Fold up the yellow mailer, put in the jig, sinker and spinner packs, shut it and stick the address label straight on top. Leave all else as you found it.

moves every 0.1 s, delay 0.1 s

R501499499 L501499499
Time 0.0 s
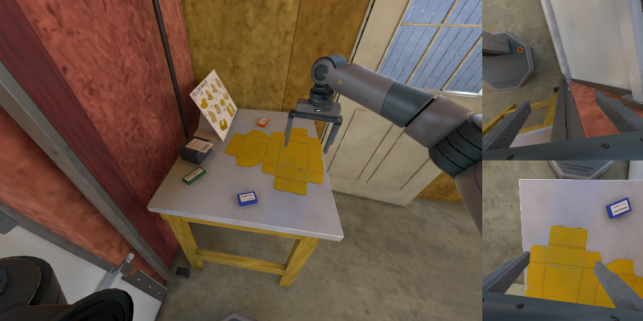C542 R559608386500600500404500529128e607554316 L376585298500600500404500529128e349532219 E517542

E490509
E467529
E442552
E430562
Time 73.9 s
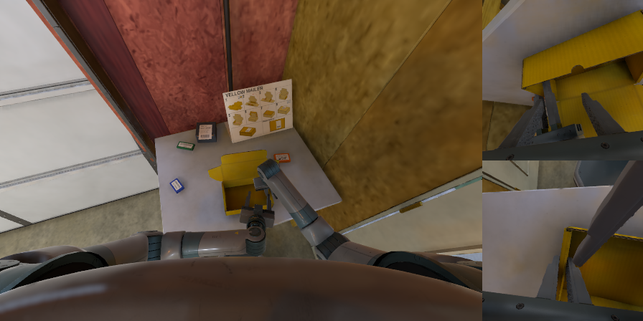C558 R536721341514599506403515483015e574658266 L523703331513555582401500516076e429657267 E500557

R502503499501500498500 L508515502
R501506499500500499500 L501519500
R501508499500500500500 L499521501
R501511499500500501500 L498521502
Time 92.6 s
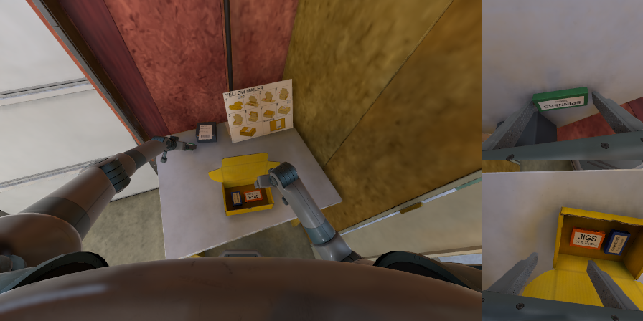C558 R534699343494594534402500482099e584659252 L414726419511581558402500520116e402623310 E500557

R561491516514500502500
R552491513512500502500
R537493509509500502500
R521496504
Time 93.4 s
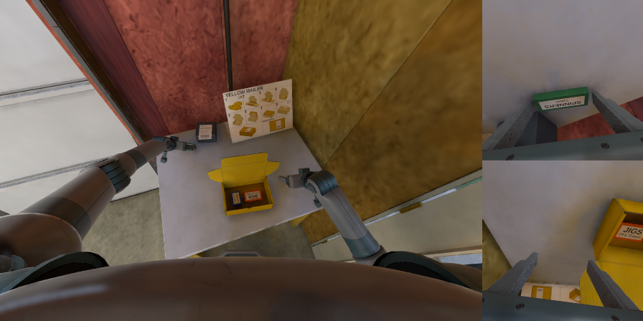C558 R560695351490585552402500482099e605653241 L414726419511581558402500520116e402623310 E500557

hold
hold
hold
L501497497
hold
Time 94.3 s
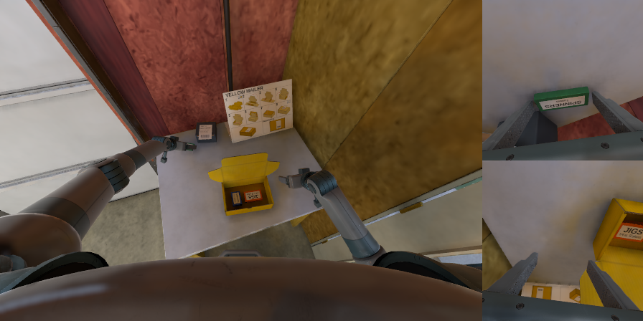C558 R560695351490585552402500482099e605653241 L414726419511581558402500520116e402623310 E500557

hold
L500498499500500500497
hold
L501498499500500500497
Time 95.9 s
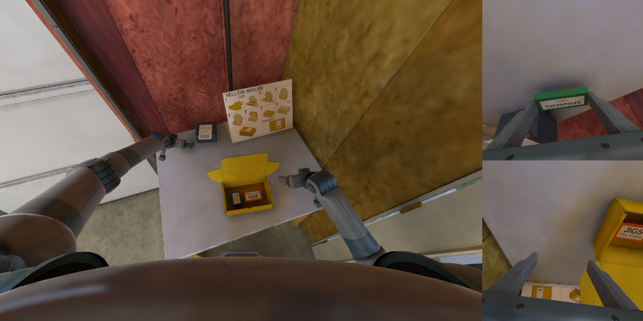C558 R560695350490585552402500482099e605653241 L414719419511581558402500520100e396621308 E500557

L508447469500498500500e449483473
L513463451500497500500e454493465
L517479440501497500500e462502459
L519491433501496499500
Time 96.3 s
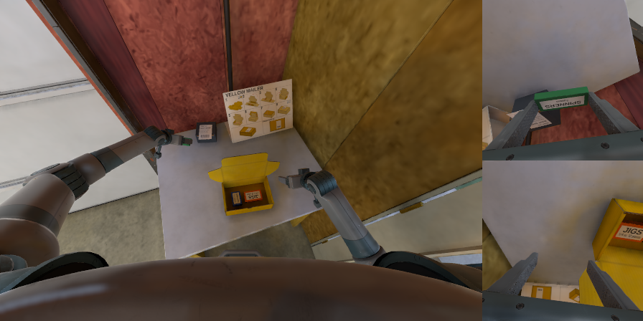C558 R560695350490585552402500482099e605653241 L417703409509581558401499517100e380615300 E500557

L519498431500496499500
L519500431500496499500
L519500431500496500500
L520500431500496500500e487512462
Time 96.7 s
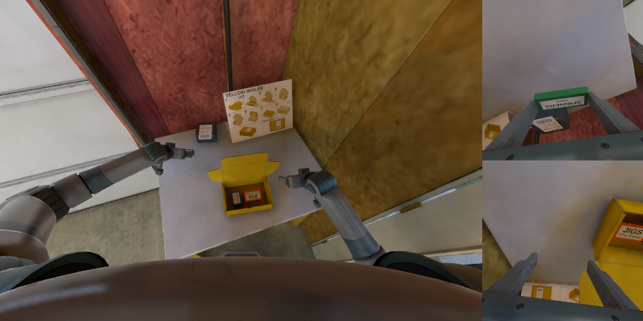C558 R560695351490585552402500482099e605653241 L423702387507581559401500512100e371619285 E500557

L519500432500496500500e489511463
L519500432500496500500e492510465
L519500432500496500500e494511464
L519500431500495500500e496512464
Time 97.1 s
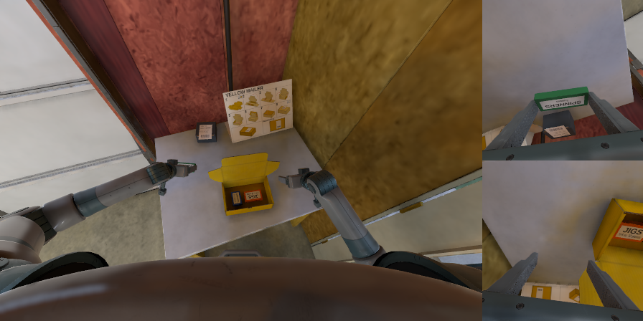C558 R560695351490585552402500482099e605653241 L430703365504581559400499507100e367623272 E500557

L519500431500495500500
L520500432500495500500
L522500433500496500500
L530500439500495500500
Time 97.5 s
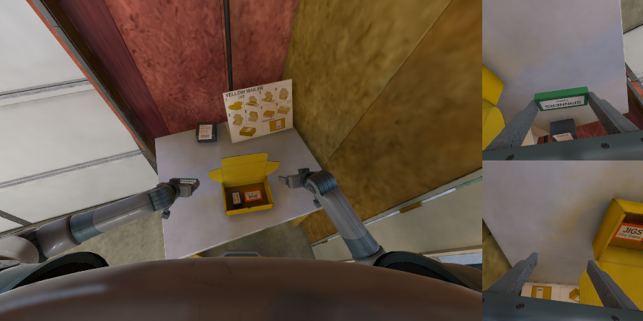C558 R560695351490585552402500482099e605653242 L436703343501581559400499502100e366627260 E500557

L541499448500495500500e526529478
L552498463500495500500e540537490
L561498480500495500500e553541502
R501500500 L566498496500495500500e563543511
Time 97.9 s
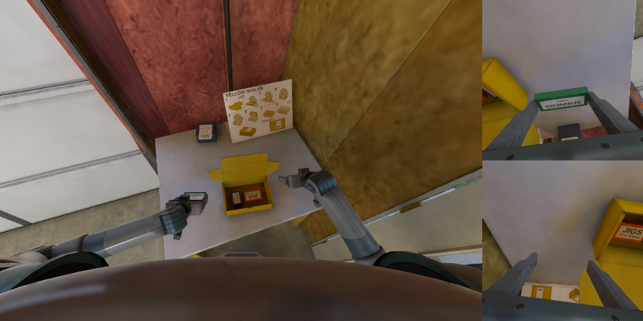C558 R560695351490585552402500482099e605653242 L450703327498581559400500497100e373636252 E500557

L569498506500495500500e569540517
L569498512500496500500e572535521
L569497514500496500500e573529522
L569498513499496500500e573524521
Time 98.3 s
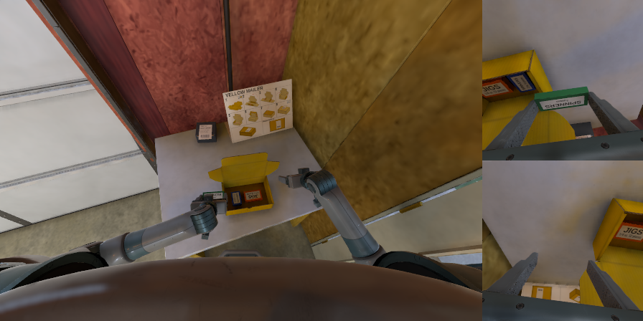C558 R559695351490585552402500482099e605653242 L472702329494581559400499491100e394649256 E500557

L569497513500496499500e574519520
L568497513500496499500e574515519
L568497513500496500500e573510519
L566501513500497500500e571506517
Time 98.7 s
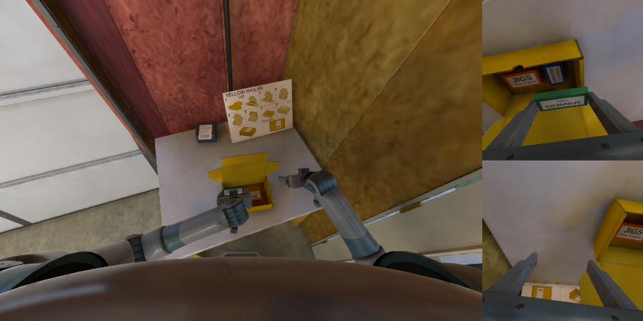C558 R559695351490585552402500482099e605653242 L494702334492581558401500486100e418656263 E500557

L562510512500497500500e566502513
L548525509e550500507
L528541505e531500500
L511548501e513501496
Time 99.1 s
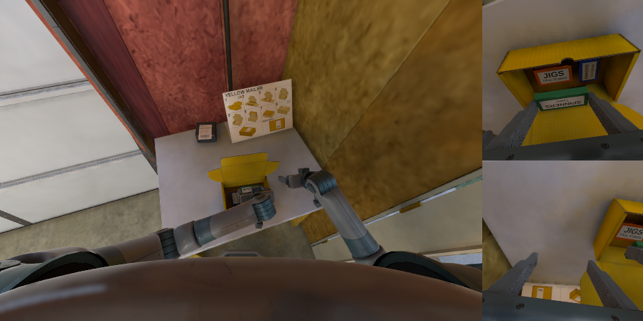C558 R559695351490585552402500482099e604653242 L513707338489581558402499483100e440658268 E500557

L501543499500500499500e504502495
L498530498
L498516498
L499506499
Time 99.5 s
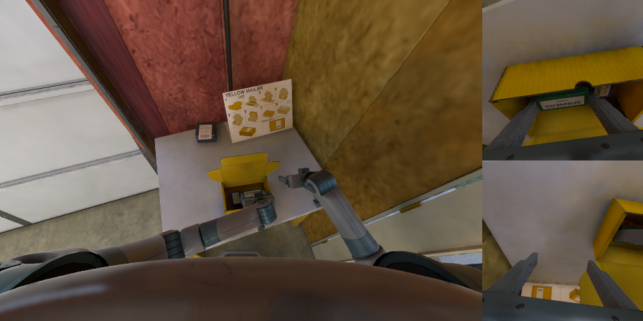C558 R559695351490585552402500482099e605653242 L515720339489581558402499482100e444658267 E500557

hold
hold
hold
R499499499500500500497 L499500499500500500509
hold
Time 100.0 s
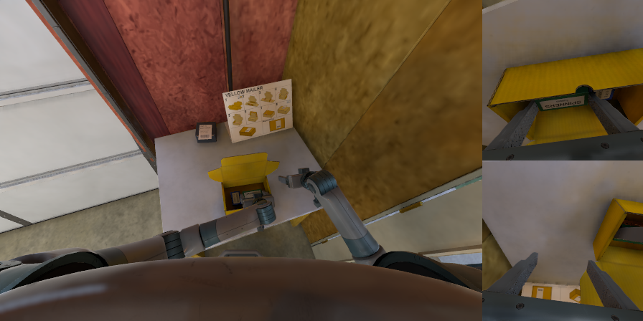C558 R559695351490585552402500482099e605653242 L515721339490581558402500482100e444658267 E500557

R499499499500500500497
R499499499500500500497
R499499499500500500497
hold
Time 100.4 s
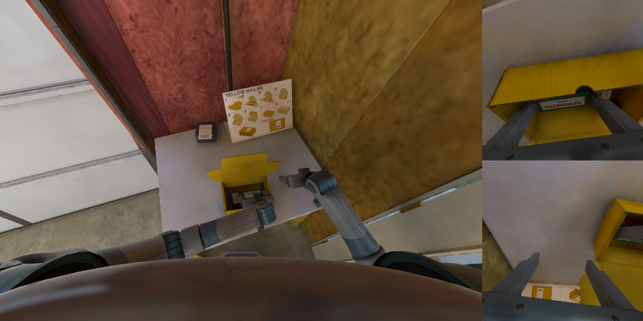C558 R559695351490585552402500482091e605653242 L515721338489581558402500482109e444658266 E500557

L499493499
L499481499
L499465500
L499450500e497497508
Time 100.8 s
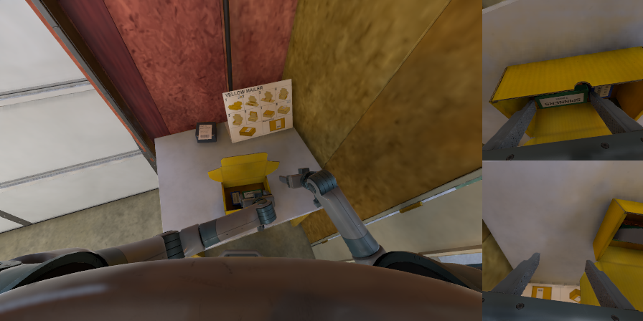C558 R559695351490585552402499482091e605653242 L515719338489581558402500482109e444658266 E500557

L489446498499501500500e487497509
L474452495498504500500e470497508
R499498502501499500500 L457465491497507500500e451497503
R500496508504496501500 L445477489497510500500e437494499
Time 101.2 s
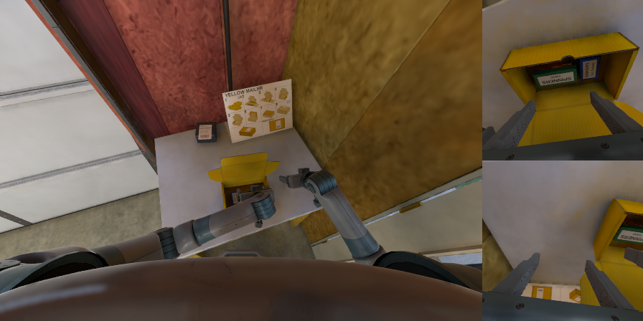C558 R559695351490585552402499482091e604653242 L511702338491582557401500485109e440657269 E500557

R500495516507491502500 L438485488496511501500e428491497
R502494524509486504500 L435490488496511501500e425486495
R503493529511483504500 L435491488495511501500e424481494
R503492532512482505500 L436491487495511501500e423476493
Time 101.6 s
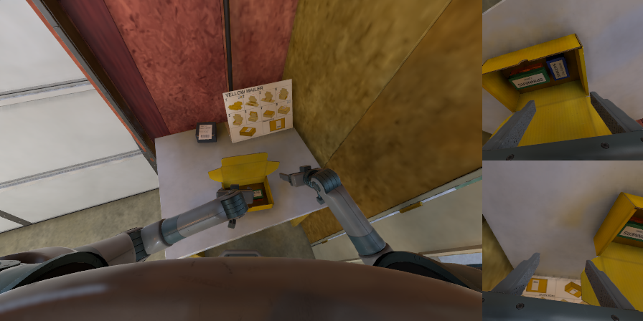C558 R560694357482581556404498472091e609651243 L492697334498584554400499497109e418655268 E500557

R502491532513482505500 L441491492495513500500e427471498
R502491531513482505500 L448490501494515500500
R503490529512483505500 L462490512494516500500
R503492525510486504500 L480491520494515501500
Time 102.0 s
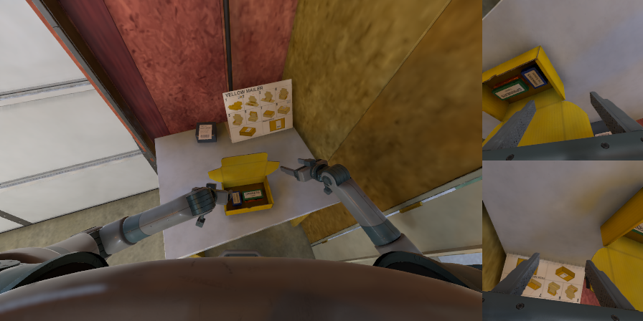C558 R560692367465571562412499452091e620644249 L473694332506587548401499513109e394646266 E500557

R503494518508490503500 L493494519495512501500
L500497513
hold
hold
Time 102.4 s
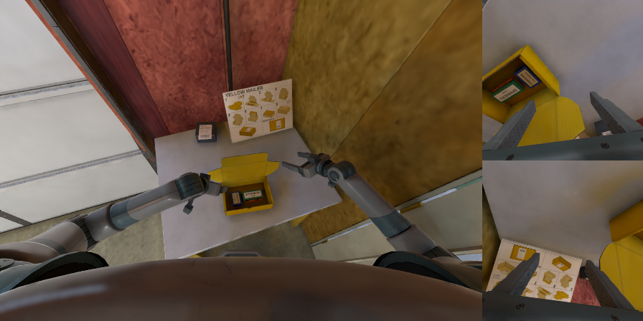C558 R561690373456564563418500443091e627638254 L469692337511590543403500525109e385639272 E500557

R499498498
hold
hold
hold
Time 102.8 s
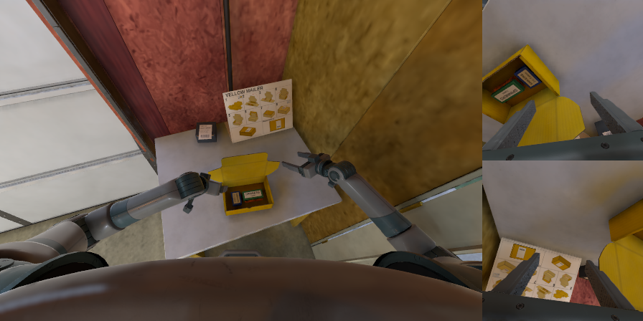C558 R561690373456564563418500443091e627638254 L470692338511590543403500525109e386639273 E500557

L500500500
R499499500 L499501500
hold
hold
hold
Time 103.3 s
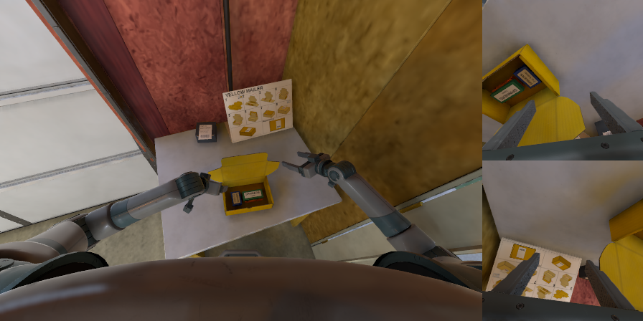C558 R561690373456564563418500443091e627638254 L469692338511590543403500525109e386639273 E500557

L499500500500500500475
hold
L499499499
hold
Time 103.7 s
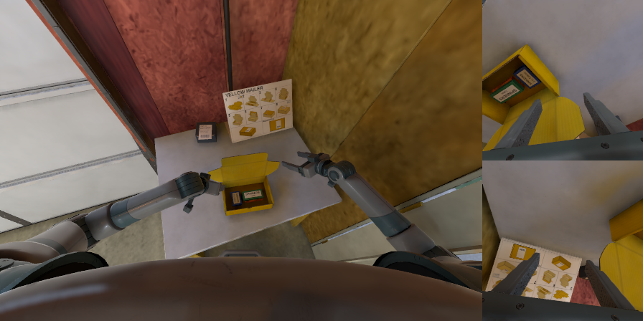C558 R561690373456564563418500443091e627638254 L469693338511590542403500525084e386639273 E500557

hold
R496499501 L501499506
R489499503 L504499517
R484499502 L508499526
R483499496 L513499528
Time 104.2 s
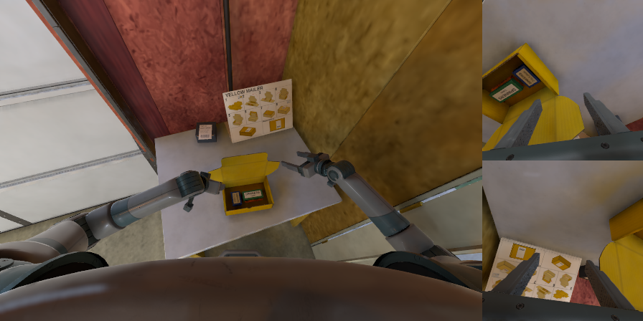C558 R560690374456564563418500443091e626639255 L469693340511590543403499525084e386639274 E500557

R488498488 L514499516
R493498479 L513498497
R496497475 L511498484500496499500
R495498472 L509499483500490499500e515511493
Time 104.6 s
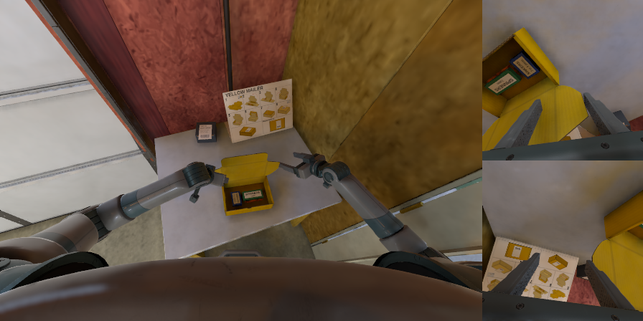C558 R556690371456564563418500443091e624641252 L474692346511590542403500525084e391640278 E500557

R490498473 L510499488500484499500e524515495
R484498473 L512499492500480499500e531517496
R477498475499499502500 L514498494500479499500
R472498478 L516497495501478499500
